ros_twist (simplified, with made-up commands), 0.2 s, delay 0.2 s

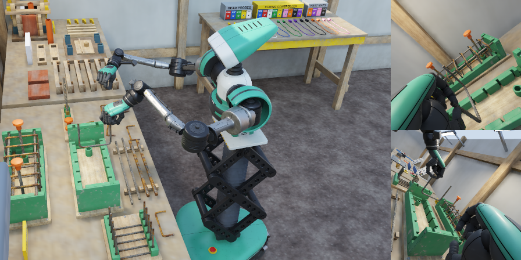R 578 -301 239, 26 51 -82, 37 73 57, 9, tips 18 30 106, 18 64 108, 6 43 74, -10 40 66, -21 39 60. L 595 60 265, 18 2 -98, -98 -6 -18, 0, tips 18 -36 107, 19 -53 108, 7 -45 63, -10 -41 57, -20 -38 53. Base. Camera 696 1618 1284, -25 -80 -55, -97 25 7

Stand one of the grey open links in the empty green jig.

right_twist: {linear: {x: 0.000, y: 0.000, z: 0.000}, angular: {x: 0.00, y: 0.00, z: 0.00}}
right_gripper: {position: 0.009}
right_thumb: {thumb_x: 0.000, thumb_y: 0.000, thumb_z: 0.000}
right_index: {index_x: 0.000, index_y: 0.000, index_z: 0.000}
right_middle: {middle_x: 0.000, middle_y: 0.000, middle_z: 0.000}
right_ring: {ring_x: 0.000, ring_y: 0.000, ring_z: 0.000}
right_little: {little_x: 0.000, little_y: 0.000, little_z: 0.000}
left_twist: {linear: {x: 0.049, y: -0.218, z: -0.042}, angular: {x: 0.00, y: 0.00, z: 0.00}}
left_gripper: {position: 0.000}
left_thumb: {thumb_x: 0.000, thumb_y: 0.000, thumb_z: 0.000}
left_index: {index_x: 0.000, index_y: 0.000, index_z: 0.000}
left_middle: {middle_x: 0.000, middle_y: 0.000, middle_z: 0.000}
left_ring: {ring_x: 0.000, ring_y: 0.000, ring_z: 0.000}
left_little: {little_x: 0.000, little_y: 0.000, little_z: 0.000}
cmd_vel: {linear: {x: 0.000, y: 0.000}, angular: {z: 0.00}}
